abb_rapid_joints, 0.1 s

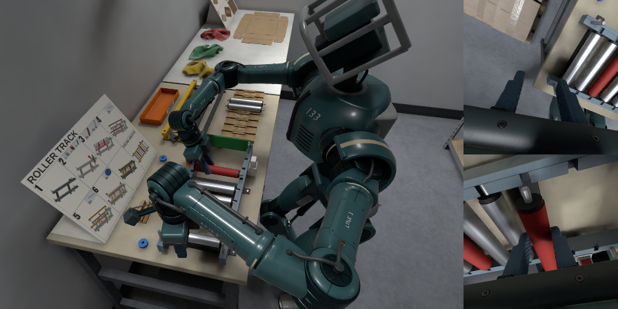R joints 83 17 -88 83 -76 94 79, 416 -17 94, -36 7 -93, -22 -98 1, 29. L joints 110 64 -97 99 101 -100 35, 448 344 231, 0 0 -100, 0 -100 0, 45. Torso joints 377. Base. Camera 338 681 843, 0 -71 -70, -100 0 0
T_ROB_R: MoveAbsJ [82.6,16.6,-87.6,82.7,-76.0,93.9,79.4], vmax, fine, tool0;
T_ROB_R: g_MoveTo 29.2;
T_ROB_L: MoveAbsJ [110.5,63.7,-96.9,98.6,100.7,-100.1,35.4], vmax, fine, tool0;
T_ROB_L: g_MoveTo 44.8;
Set_torso [376.5];
Set_base [0.0,0.0,0.0];

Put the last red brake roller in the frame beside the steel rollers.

T_ROB_R: MoveAbsJ [82.2,16.5,-88.0,82.2,-76.5,93.7,78.4], vmax, fine, tool0;
T_ROB_R: g_MoveTo 18.1;
Set_base [0.0,0.2,0.0];
